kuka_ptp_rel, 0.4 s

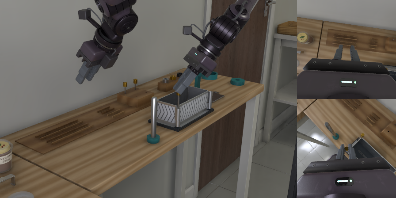R joints 42 28 -109 112 3 -54 -119, 285 89 132, 39 46 -80, 77 -64 0, 13. L joints 53 79 -96 119 -16 -41 -77, 444 307 184, 57 3 -82, 5 -100 0, 24. Torso joints 917. Base. Camera -309 1037 503, 56 -75 -34, -80 -60 2

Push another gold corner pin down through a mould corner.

R: PTP_REL {A1 -0.77, A2 -1.93, A3 -2.75, A4 -5.65, A5 3.74, A6 3.68, A7 -1.00}
R: GRIP(0.5)
